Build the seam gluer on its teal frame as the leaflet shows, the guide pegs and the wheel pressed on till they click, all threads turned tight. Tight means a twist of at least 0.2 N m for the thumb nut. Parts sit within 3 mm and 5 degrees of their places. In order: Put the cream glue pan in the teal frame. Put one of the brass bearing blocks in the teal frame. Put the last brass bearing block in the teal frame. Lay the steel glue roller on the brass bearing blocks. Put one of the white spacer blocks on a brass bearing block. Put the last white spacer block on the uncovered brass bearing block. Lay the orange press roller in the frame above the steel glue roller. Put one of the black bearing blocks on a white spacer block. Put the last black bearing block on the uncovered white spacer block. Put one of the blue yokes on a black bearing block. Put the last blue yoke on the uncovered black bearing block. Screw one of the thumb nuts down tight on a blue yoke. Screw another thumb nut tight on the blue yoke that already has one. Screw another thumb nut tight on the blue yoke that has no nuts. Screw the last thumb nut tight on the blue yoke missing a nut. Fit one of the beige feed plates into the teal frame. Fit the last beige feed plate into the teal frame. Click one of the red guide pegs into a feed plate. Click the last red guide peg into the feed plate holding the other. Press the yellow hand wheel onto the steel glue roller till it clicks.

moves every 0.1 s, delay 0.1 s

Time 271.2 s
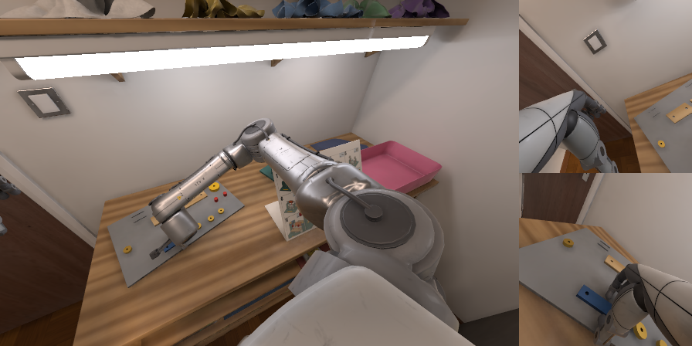C541 R427659336498600502431497573018t516527622i517576623m507547580r489543572e506567364 L375571305500600500570500428104t509510633i525388635m506387635r489387631e360548208 E456541

Rt500503501i500497501
Rt500504501i500496501
hold
Rt501505500i501495500
Rt501505500i501494500
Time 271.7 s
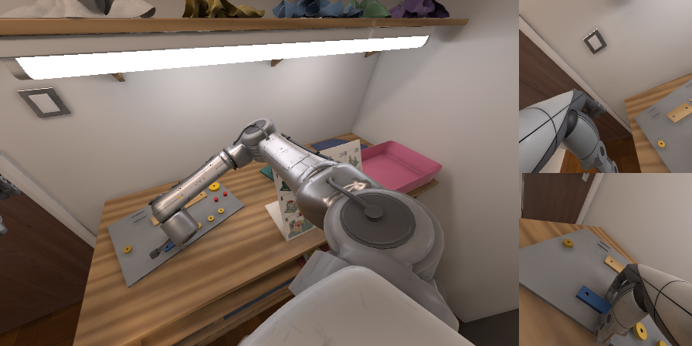C541 R427659336498600502431497573015t516529622i517574624m507547580r489543572e506567364 L375571305500600500570500428104t509510633i525388635m506387635r489387631e360548208 E456541

R502504499t501505500
Rt501505500i501495500
Ri501495500
Rt500501500
Rt500505499i501494498r500500499
Rt501516494i503483492m500500497r500500497
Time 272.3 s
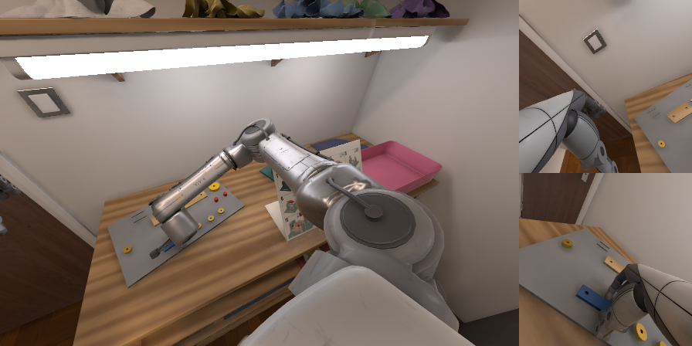C541 R427659336497600503431496573009t517534622i518572624m507547580r489543572e506567364 L375571305500600500570500428104t509510633i525388635m506387635r489387631e360548208 E456541

Rt503526489i505474486
Rt503528487i505473485m500500496r500500497
Rt503528488m500500497r500500497
Rt503528488i505473486m500500497r500500497
Rt503527488m500500497r500500497
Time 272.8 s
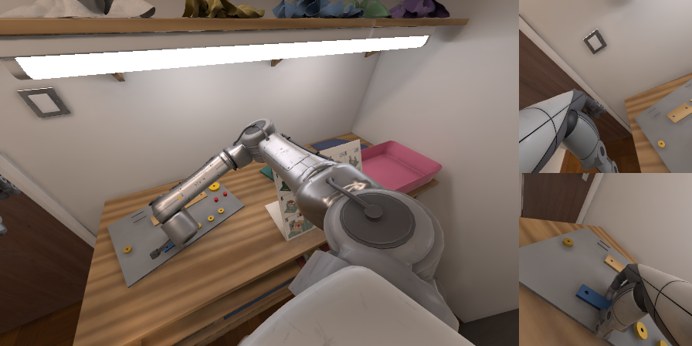C541 R427659336498600502431497573006t517536621i519570622m507547575r489544567e506567364 L375571305500600500570500428104t509510633i525388635m506387635r489387631e360548208 E456541

Rt503527488m500500497r500501497
Rt503528488m500500497r500501497
Rt503528488m500500497r500501497
R501498499t503528488m500500497
R501489499t503528488m500501497r500501498
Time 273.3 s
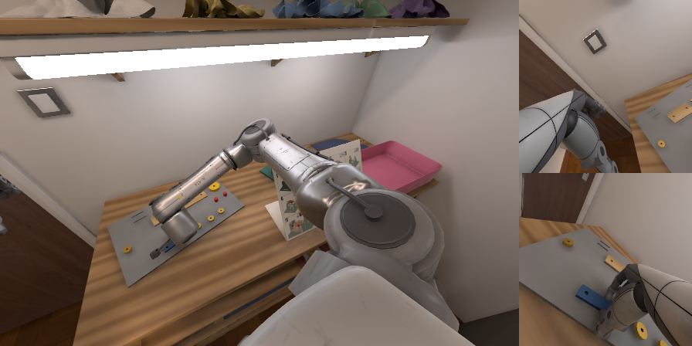C541 R427659336498600502431497573006t517536621i519570622m507547570r489545562e506567364 L375571305500600500570500428104t509510633i525388635m506387635r489387631e360548208 E456541

R502475501t503528487
R505459505500501500500t503528486m500501499r500502499
R510451511500503500500t503528486
R517450519500506500500t503528486
R524457528500509500500t503528486
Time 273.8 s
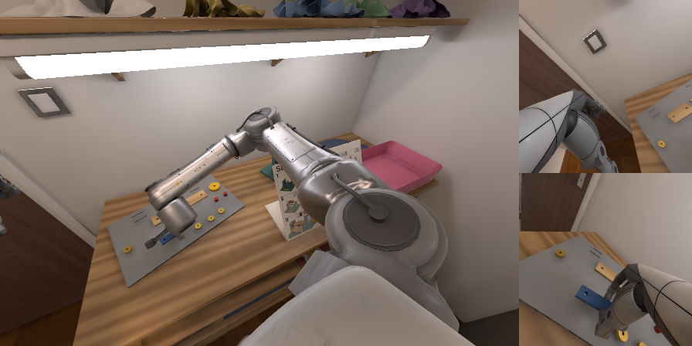C541 R430642339498600502433497575007t517536622i519569623m507548568r489547560e513553367 L376571305500600500570500428104t509510633i525388635m506387635r489387631e361548207 E456541

R530468536500512500500t503528486
R534479542500513499500t503528486e538479507
R536487545499514499500t504528486e538484505
R536491546500514500500t504528486e537488503
R536492545500514500500t504528486
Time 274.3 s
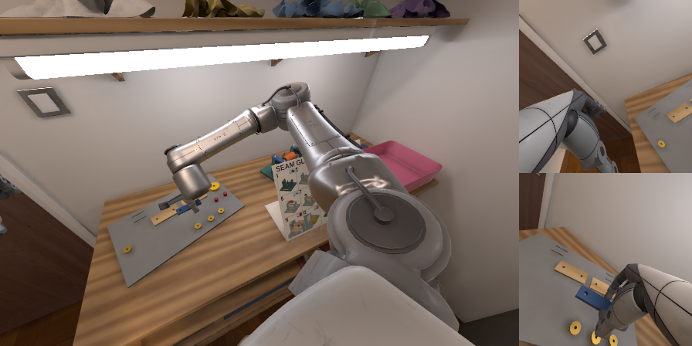C541 R444630357499600502449498586007t517536622i519569623m507548568r489547560e529544370 L375571305500600500570500428104t509510633i525388635m506387635r489387631e360548207 E456541

R537493544500514500500t504528486
R536492544500514499500t504528486
R537493544501515499500t504528487
R538492543501515500500t504528487
R539492542500514500500t504528486
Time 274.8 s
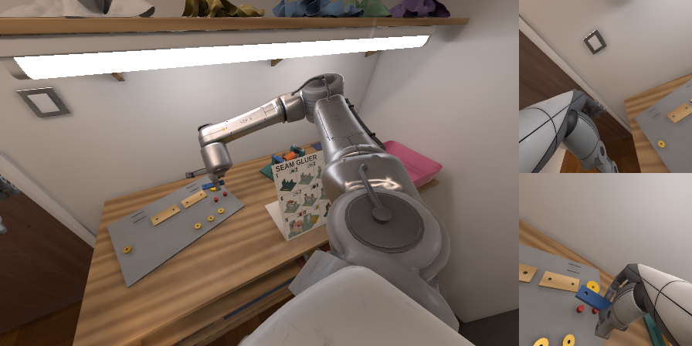C541 R464626383499600502475498597007t517536622i519569623m507548568r489547560e551538370 L375571305500600500570500428104t509510633i525388635m506387635r489387631e360548207 E456541

R540492541500514500500t504528486
R541492540500515500500t504528486
R542492539501515499500t504528486i505474486
R543491537501515499500t504528486e519493494
R544491536501515500500t504528486e517494494
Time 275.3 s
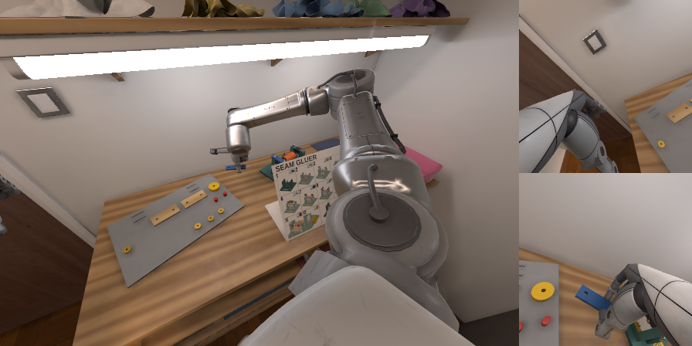C541 R485623404500600502501498600007t517536622i518570623m507548568r489547560e565535366 L375571305500600500570500428104t509510633i525388635m506387635r489387631e360548207 E456541

R545491534500515500500t504528486e517496494
R547492533500515500500t504528486e516497494
R548491532501516500500t504528486
R548491530501516499500t504528486
R548491529501516499500t503528486
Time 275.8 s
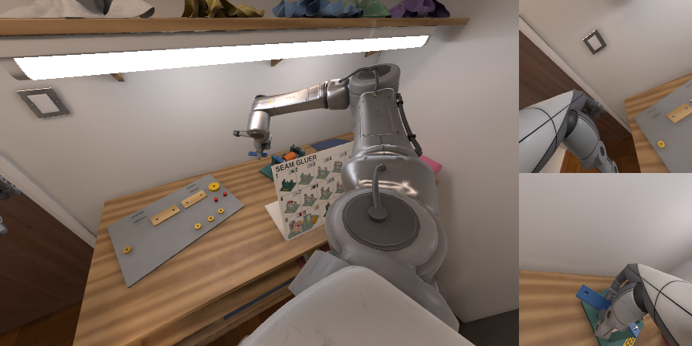C541 R507619421500600502526498596007t517536622i518570623m507548568r489547560e574533363 L375571305500600500570500428104t509510633i525388635m506387635r489387631e360548207 E456541

R549491528500515500500t503528486
R550491527500515500500t503528486
R551491527501516500500t503528486
R550491527501516500500t503528486
R550491527501515499500t503528486
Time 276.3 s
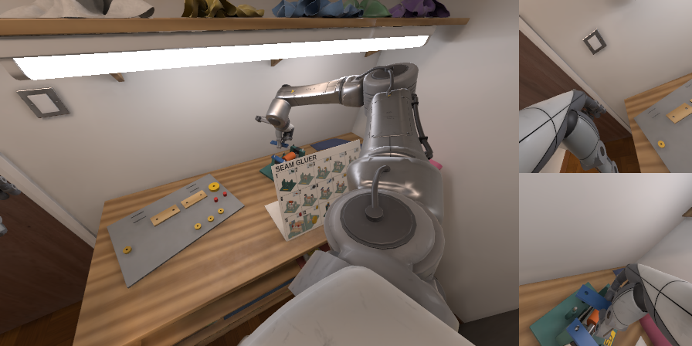C541 R536615438501600502555498584007t517536622i518570623m507548568r489547560e581532359 L375571305500600500570500428104t509510633i525388635m506387635r489387631e360548207 E456541

R546499525501514499500t503528486
R539513521501513500500t503528486
R527522514500509500500t503528486
R513523506t503528486
R503516500t503528486
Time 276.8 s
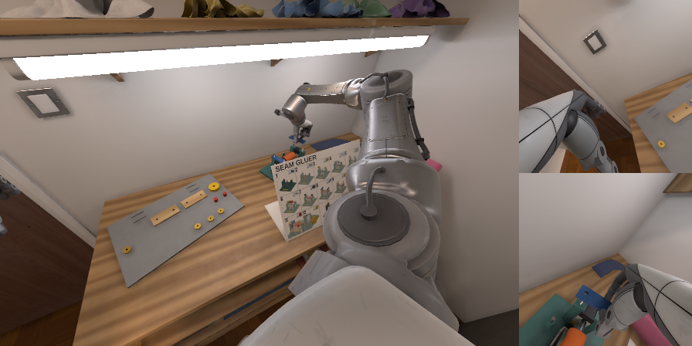C541 R555620449501600501571499570007t517536622i518570623m507548568r489547560e579538361 L375571305500600500570500428104t509510633i525388635m506387635r489387631e360548207 E456541

R500507498t503528486
Rt503528486
Rt503528486
R500499498501500500500t503528486
Rt503528486
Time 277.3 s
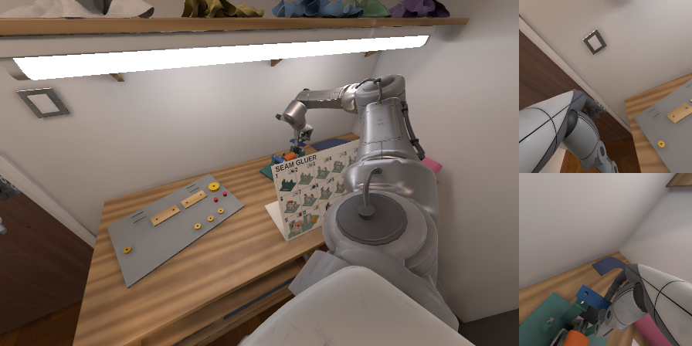C541 R555624449501600501571498570007t517536622i518570623m507548568r489547560e579538361 L375571305500600500570500428104t509510633i525388635m506387635r489387631e360548207 E456541

Rt503528486
Rt503528486
Rt503528486
Rt503528486
R499498498t503529486
R499497497t503529486
Rt503528486
Rt503528485
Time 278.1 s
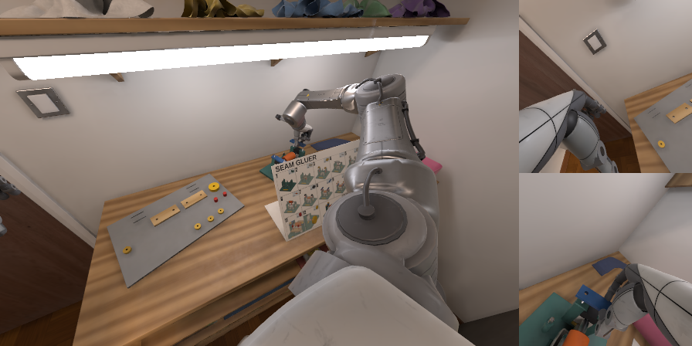C541 R555624449502600502571498570007t517536622i518570623m507548568r489547560e579538361 L375571305500600500570500428104t509510633i525388635m506387635r489387631e360548207 E456541

Rt503529485
Rt503528486
R500499498t503528485
R501502496499502503500t503528485
R503504494499504506500t503528485
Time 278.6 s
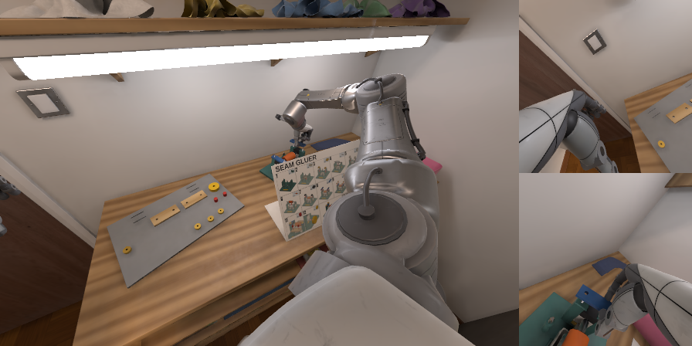C541 R555624449501600502571498570007t517536622i518570623m507548568r489547560e580538361 L375571305500600500570500428104t509510633i525388635m506387635r489387631e360548207 E456541

R503504495t503528485
R502503497t503528485e497500501
R501503499t503528485
R501503500t503528485
R500504499t503528485
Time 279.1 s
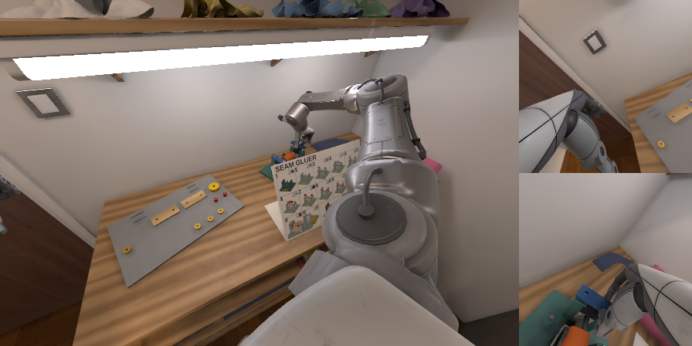C541 R556626448496600501574502568007t517536622i518570623m507548568r489547560e580538361 L375571305500600500570500428104t509510633i525388635m506387635r489387631e360548207 E456541

R500503498t503528485
Rt503528485
Rt503528485
Rt503528485
Rt503528485
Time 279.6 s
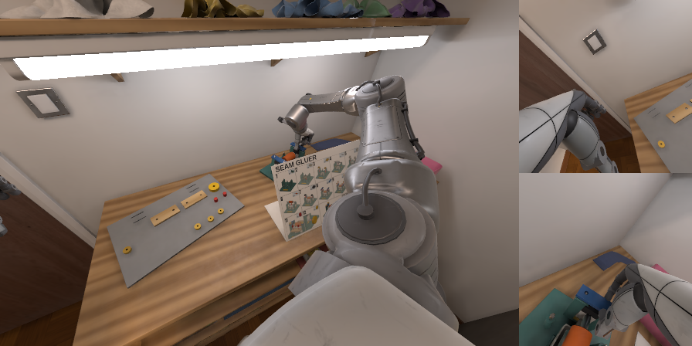C541 R556628448496600501574502568007t517536622i518570623m507548568r489547560e580539361 L375572305500600500570500428104t509510633i525388635m506387635r489387631e360548207 E456541

R500499498t503528485
R500502498t503528485
R500505498t503528485
Rt503528486
R500500499t503528486
Rt503528485
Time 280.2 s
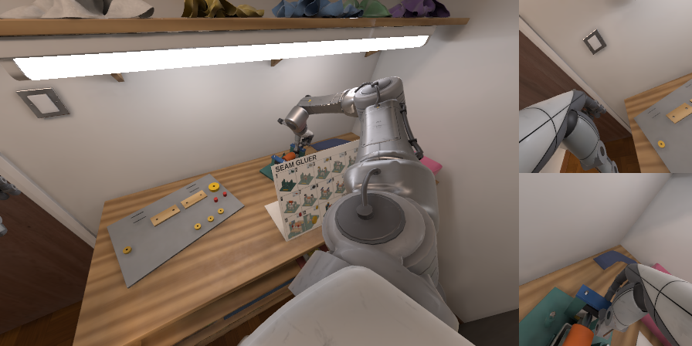C541 R556630448496600501574502568007t517536622i518570623m507548568r489547560e579540361 L375572305500600500570500428104t509510633i525388635m506387635r489387631e360548207 E456541

Rt503528485
Rt502522490i504480491
Rt500508498i501493498
Rt500499500i499500500
Ri499500500
Rt500499500i500501500
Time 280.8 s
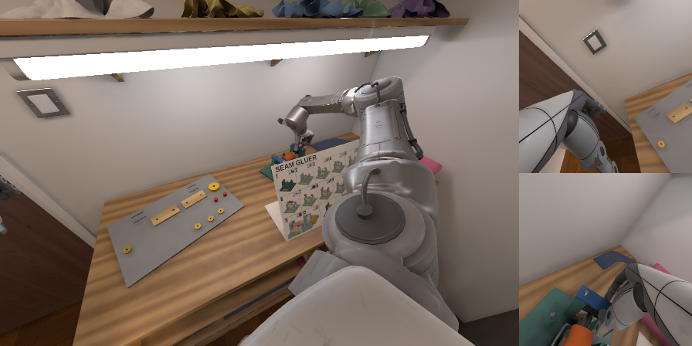C541 R556630448496600501574502568008t517535622i518571623m507548568r489547560e579540361 L375572305500600500570500428104t509510633i525388635m506387635r489387631e360548207 E456541

Rt500499500i500501500
Rt500496500i500503499
Rt499495500i499504499
Ri500502500m500500501
Rt500497500m500499506r500498505
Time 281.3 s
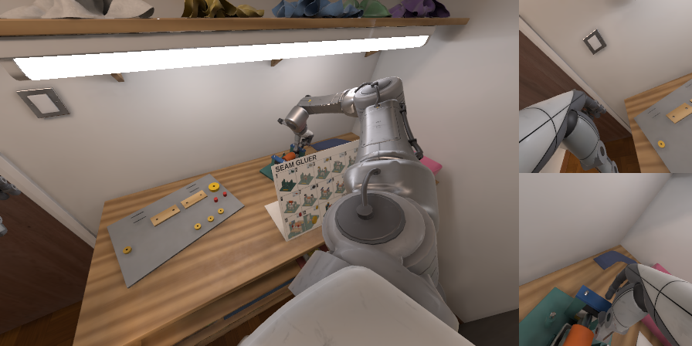C541 R556630448496600501574502568015t516530622i517575623m507548568r489547560e579540361 L375572305500600500570500428104t509510633i525388635m506387635r489387631e360548207 E456541

Ri500499501r500499505
Ri500499500m500500507r500499506
Rt500499500i500499500m500500506r500499505
Rm500500505r500499505
Rr500498504
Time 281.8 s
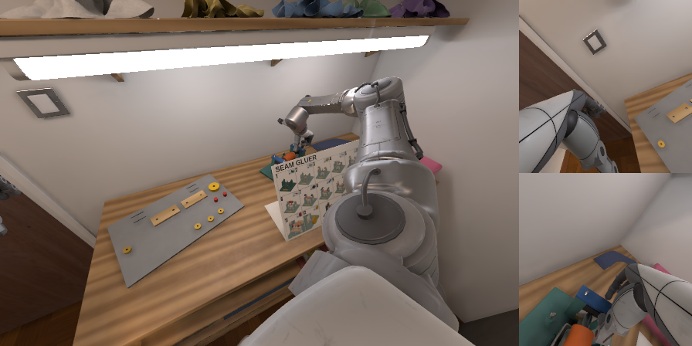C541 R556630448496600501574502568016t516528622i518574623m507547578r489544569e579540361 L375572305500600500570500428104t509510633i525388635m506387635r489387631e360548207 E456541

Rm499500502
R500495498
R500491498m500500501
R499488498
R499488498
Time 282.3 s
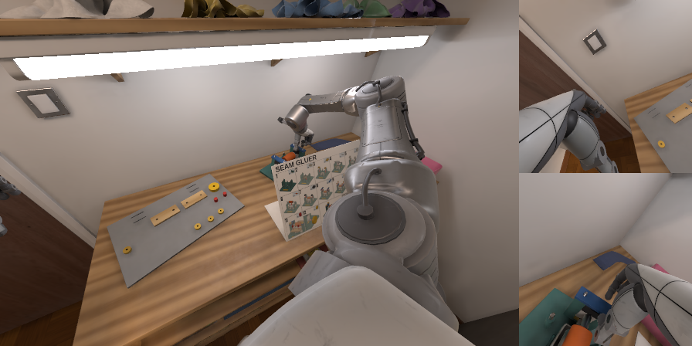C541 R556628448496600501574502568016t516528622i518574623m507547580r489543571e580539361 L375572305500600500570500428104t509510633i525388635m506387635r489387631e360548207 E456541

R500492498
hold
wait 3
Rt500499501i500501502
Rt498493506i498510508
Rt496480512i498524512
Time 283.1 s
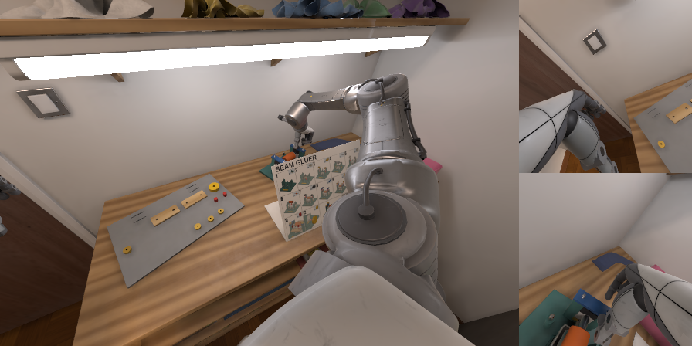C541 R556626448496600501574502568020t515526624i517577627m507547580r489543571e580538361 L375572305500600500570500428104t509510633i525388635m506387635r489387631e360548207 E456541

Rt494469510i499529509
Rt495472504i501523503
Ri501514498
Rt499491498
Rt499496499
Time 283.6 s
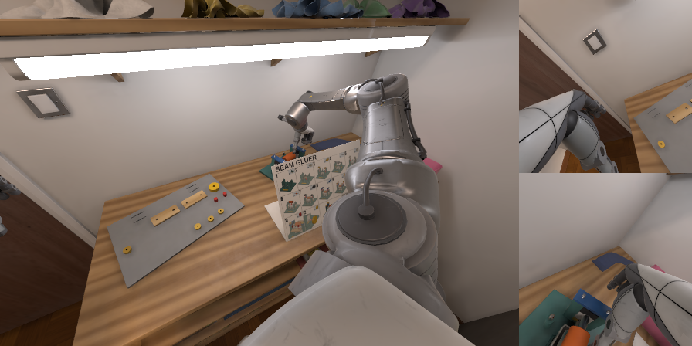C541 R556626448496600501574502568069t509492633i516608635m507547580r489543571e580538361 L375572305500600500570500428104t509510633i525388635m506387635r489387631e360548207 E456541

hold
hold
R499490498t501507501i500499500
R496481496t502510501i500496500
R486473489500497500500t502512501i500494500
R475472480500495500500t502511500i500496498
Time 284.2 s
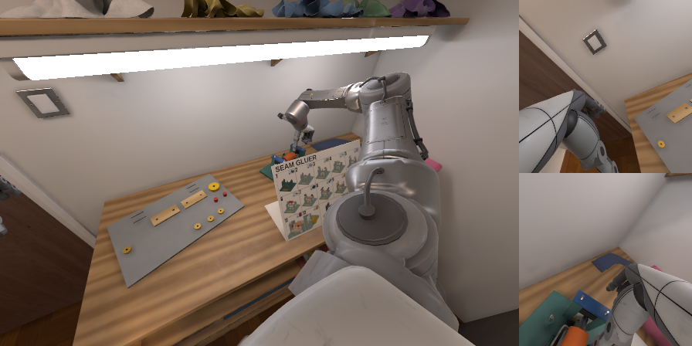C541 R555621447496600501573502568060t510498634i516601637m507547580r489543571e582535359 L375572305500600500570500428104t509510633i525388635m506387635r489387631e360548207 E456541

R463482472501493500500t502511500
R456495467500492500500t502511500
R453502465500491500500t502511500i500498499
R453503465500491499500t502510500i500493500
R453503464500492499500t502509500i500490500
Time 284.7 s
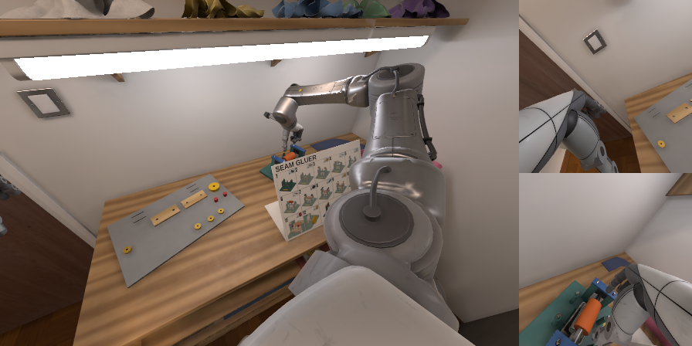C541 R534617432496600502563501577040t513515634i517596635m507547580r489543571e582532359 L375572305500600500570500428104t509510633i525388635m506387635r489387631e360548207 E456541

R453503464499492500500t501508500i499489500e483500508
R453503464499491500500t501506500i500489500
R453502465500491500500t500499500i500489500
R453503465500491500500t500499500i500495500
R453503464500492500500t500501500i500496500
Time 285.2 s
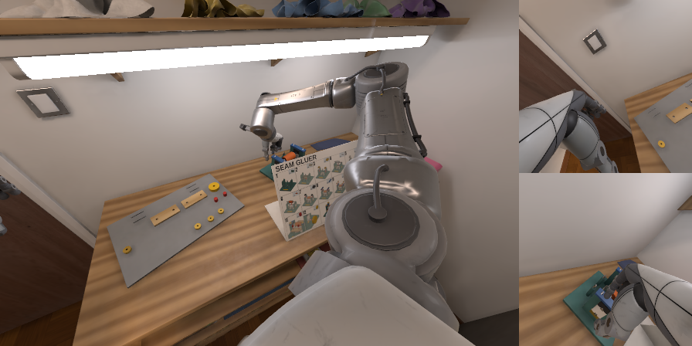C541 R510618414497600502551500586024t514523634i516579635m507547580r489543571e573533363 L375571305500600500570500428104t509510633i525388635m506387635r489387631e360548207 E456541

R453503464500492499500
R453503465500491499500t500509498i501490498m500500499r500500499
R453503465500491500500t500500501i500499500m499500500r500501500e462504510
R454503465499491500500t500507499i500493499m500500499e460505509
R454502465500491500500t499497501i499504501m500500501r500500501
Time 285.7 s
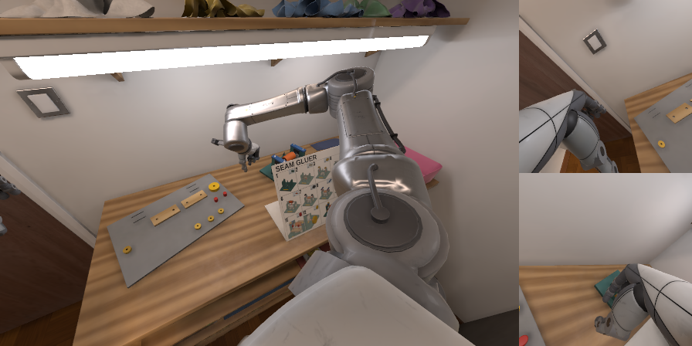C541 R488620398498600502538499593015t515528633i517572634m507547580r489543571e559535368 L375571305500600500570500428104t509510633i525388635m506387635r489387631e360548207 E456541

R454503464500492500500
R453503464500492500500m500500501
R453503465500491500500i500501500
R453503466500491500500
R454503465500491500500
